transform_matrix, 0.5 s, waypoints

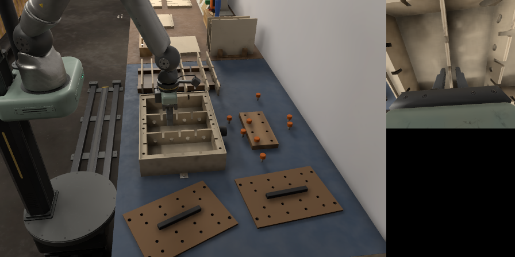R 457 -174 798, 0 0 -100, -3 -100 0, 24. Base. Camera 397 -1096 1458, 12 79 -60, 99 -14 1
matrix: 1.000 -0.025 -0.002 0.457 -0.025 -1.000 -0.001 -0.174 -0.002 0.001 -1.000 0.798; gripper: 0.024
base: 0.000 0.000 0.000

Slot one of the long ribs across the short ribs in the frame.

matrix: 0.997 0.077 0.001 0.470 0.077 -0.997 -0.002 -0.155 0.001 0.002 -1.000 0.865
